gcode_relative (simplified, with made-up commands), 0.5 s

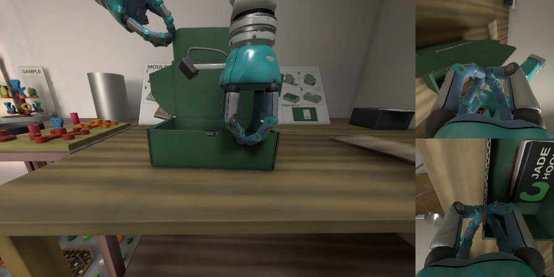R 388 -60 59, 0 -1 -100, 69 -72 1, 1, tips 0 -7 118, 8 0 119, 0 7 120, -9 0 120. L 517 77 248, 3 -85 -53, 64 -39 66, 1, tips 0 7 117, 6 0 115, 0 -7 117, -7 0 118. Base. Head 0 17. Camera 170 1 126, 96 0 -30, 0 -100 0

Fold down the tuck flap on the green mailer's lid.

T1 G91 G1 X0.0 Y0.0 Z0.0 A0.0 B0.0 C0.0 S0.0
T2 G91 G1 X-14.4 Y0.6 Z-3.9 A-0.1 B-19.6 C-0.7 S0.0
T2 M100 (thumb) 0.0 -3.8 -2.8
T2 M100 (index) -4.2 0.0 -4.9
T2 M100 (middle) 0.0 2.9 -5.8
T2 M100 (ring) 3.4 0.0 -5.0
